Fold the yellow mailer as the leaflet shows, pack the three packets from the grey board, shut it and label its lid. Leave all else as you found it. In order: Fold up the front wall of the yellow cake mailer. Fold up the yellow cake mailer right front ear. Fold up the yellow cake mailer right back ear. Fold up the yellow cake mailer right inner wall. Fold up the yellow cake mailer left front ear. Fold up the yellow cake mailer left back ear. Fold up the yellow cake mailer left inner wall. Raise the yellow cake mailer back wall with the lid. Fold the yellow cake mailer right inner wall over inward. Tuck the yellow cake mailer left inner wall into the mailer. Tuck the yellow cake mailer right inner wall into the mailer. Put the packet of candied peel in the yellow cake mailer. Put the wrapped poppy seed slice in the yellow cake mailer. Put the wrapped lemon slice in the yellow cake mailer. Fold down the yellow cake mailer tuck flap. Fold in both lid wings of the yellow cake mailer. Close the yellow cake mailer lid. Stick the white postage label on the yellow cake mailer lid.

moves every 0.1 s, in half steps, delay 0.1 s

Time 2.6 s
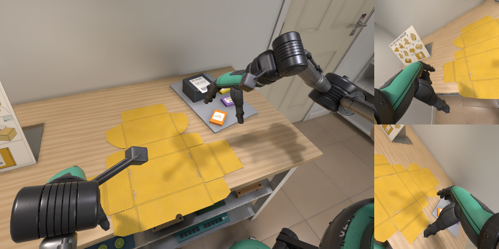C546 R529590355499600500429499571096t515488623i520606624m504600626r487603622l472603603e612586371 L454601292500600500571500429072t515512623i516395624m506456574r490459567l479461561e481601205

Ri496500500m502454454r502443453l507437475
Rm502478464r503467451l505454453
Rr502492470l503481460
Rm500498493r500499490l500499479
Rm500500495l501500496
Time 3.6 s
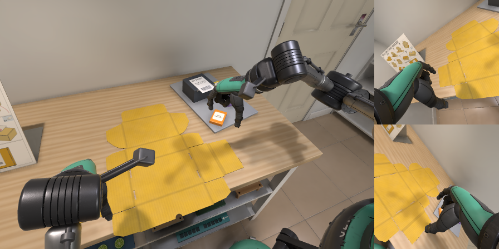C546 R528594352499600501429498571053t515498624i515588623m506544574r490541566l479539560e614584372 L457603297500600499556499417057t515502624i515405625m506456574r491459567l478461560e481602207

R500540474501500502500t500512487 L532514554500550500500t500496501i500505501r500500499
R501544471501500502500t500512483i500497492 L532516554500550500500t500489501i500511501m500500498r500500498l501499498
R501544471t500506489i500499498 L532514554500550500500t500498500i500501500m500501500r499500500l501500500
R499544472503500501500t500505493 L532514554500550500500
R499544472503500503500t499502501i500497500r500500499 L532514554500550500500m500500501l500500501
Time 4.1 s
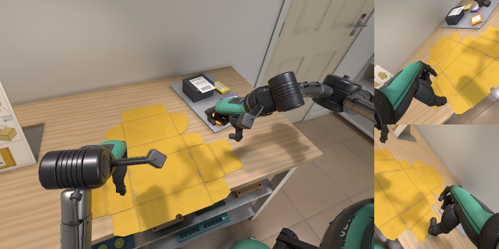C546 R528606345498600502429497571031t516514609i516578607m506544574r490540566l479539560e615586371 L466607312499600499513499401045t515494625i515413626m506457574r490459566l479461559e480604218

R501544471t500501498i499500500 L532514554500550500500
R501542471501500502500t501501499i500501500 L532512554500548500500
R501544471501500502500t501501498i500501500 L532514554498548501500
R501544471 L533514553498550501500
R499544472503500501500 L533514551499550498500
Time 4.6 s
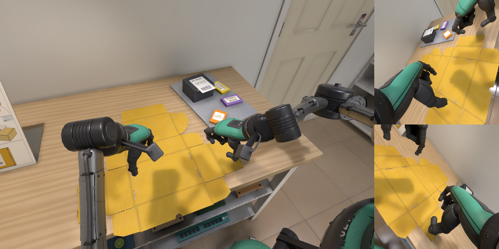C546 R528618338496600504429494571029t516517607i516577607m506544574r490540566l479539559e614593369 L474611327498600497467497406050t515497624i515410625m506456574r490459566l479461559e481603234

R499542472e491516493 L531514552500550500500
R499542472501498502500e493516494 L529522548500546500500
R500538474502498504500e494518492 L524536542500538500500
R501534476e494518492 L520550531500528500500
R500528480 L509560516
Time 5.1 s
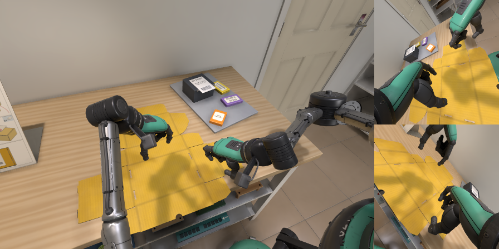C546 R528629331494600506429491570028t516517607i516577607m506544574r490540566l479539559e612598367 L482618340498600497432496427050t515497624i515410625m506456574r490459566l479461559e485600251

R500522485 L503556503
L499528498
L499506498
hold
hold
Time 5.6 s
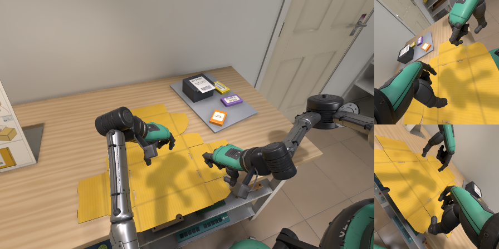C546 R528633328494600506429491570028t516517607i516577607m506544574r490540566l479539559e611600366 L482627341497600498430496429050t515497624i515410625m506456574r490459566l479461559e487603251

hold
hold
B500503497
B501513489
B502527477
R493500494502500499500 B504540465
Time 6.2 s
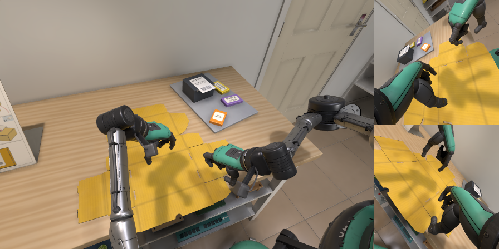C546 R528633328493600506431491571028t516517607i516577607m506544574r490540566l479539559e611600364 L482627341497600497428496431050t515497624i515410625m506456574r490459566l479461559e485603251

B505548458
B505551455
B505548457
B504540463
R506500504 B503528474
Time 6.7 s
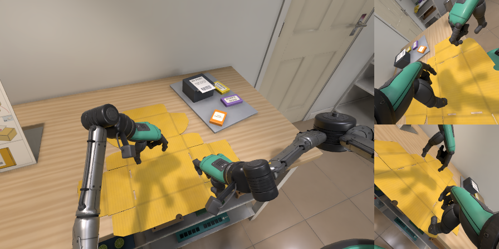C546 R517633320495600508442491581028t516517607i516577607m506544574r490540566l479539559e607600345 L475627340497600498418497443050t515497624i515410625m506456574r490459566l479461559e466603252

B501514487
B499508493
B497513488
B496526477
B495538468
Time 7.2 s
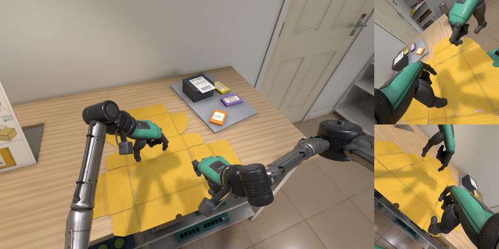C546 R517633319495600507448491585028t516517607i516577607m506544574r490540566l479539559e605600336 L476627342496600498415496448050t515497624i515410625m506456574r490459566l479461559e459603253

R488498492 B495546462
B495548460
B495546461
B495539465
B496530472
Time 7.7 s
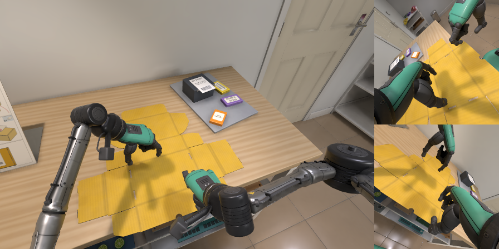C546 R508633309497600508460491591028t516517607i516577607m506544574r490540566l479539559e600600315 L470627337497600499408497460050t515497624i515410625m506456574r490459566l479461559e443603253

B498518483
hold
hold
hold
hold
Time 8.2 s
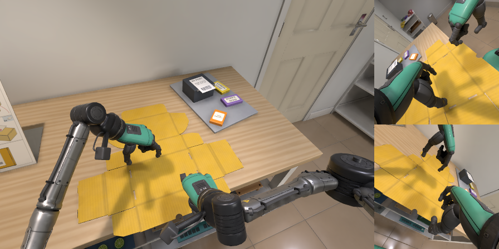C546 R507633307497600508464491593028t516517607i516577607m506544574r490540566l479539559e598600307 L470627337497600499407496464050t515497624i515410625m506456574r490459566l479461559e438603254

hold
hold
hold
hold
hold
